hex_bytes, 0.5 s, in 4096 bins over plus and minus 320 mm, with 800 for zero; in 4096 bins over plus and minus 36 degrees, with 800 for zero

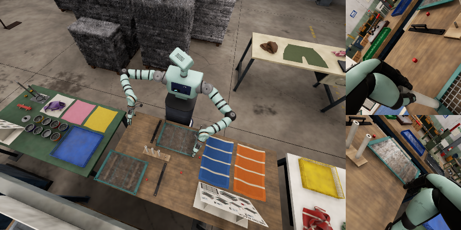R -339 1109 639, 0 100 0, -31 0 -95, 81, tips 13 -10 103, 18 89 104, 3 90 105. L 215 1190 372, 1 100 -3, 46 2 89, 9, tips 13 -26 105, 18 -44 105, 3 -52 106. Base. Camera 2125, 2 85 53, 100 -2 0

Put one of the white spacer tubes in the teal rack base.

80080080080080080000080080080080080080080080080080080080080080080089C80285B80280276C8018007A1804800800800
